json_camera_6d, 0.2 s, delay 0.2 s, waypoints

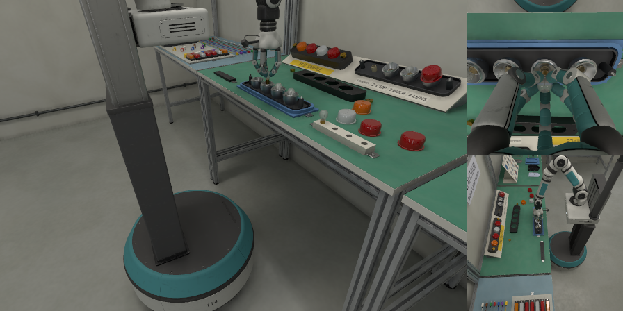R 133 -327 1019, 5 85 53, 46 -49 74, 20, tips 0 -18 147, 16 -6 146, 10 14 146, -11 15 147, -17 -6 147. Base. Camera 1167, -6 -84 -53
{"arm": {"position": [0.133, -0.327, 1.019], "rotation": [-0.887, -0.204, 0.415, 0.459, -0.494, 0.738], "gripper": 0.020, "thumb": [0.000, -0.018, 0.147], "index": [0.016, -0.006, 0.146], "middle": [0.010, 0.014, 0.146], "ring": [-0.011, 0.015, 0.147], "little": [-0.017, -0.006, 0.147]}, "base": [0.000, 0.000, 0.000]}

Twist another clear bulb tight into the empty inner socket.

{"arm": {"position": [0.133, -0.322, 1.021], "rotation": [-0.884, -0.207, 0.419, 0.464, -0.493, 0.736], "gripper": 0.005, "thumb": [0.000, -0.011, 0.143], "index": [0.009, -0.003, 0.142], "middle": [0.007, 0.008, 0.143], "ring": [-0.006, 0.006, 0.142], "little": [-0.008, -0.003, 0.142]}, "base": [0.000, 0.000, 0.000]}
